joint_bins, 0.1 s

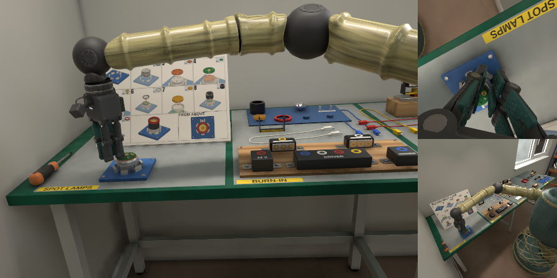R joints 104 -6 77 57 110 86 -39, 834 273 67, 0 0 -100, 99 16 0, 14. Torso joints 397. Base. Camera 62 479 367, 79 -51 -35, -56 -82 -7

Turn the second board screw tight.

128 128 128 128 128 128 130 32 128 128 128 128
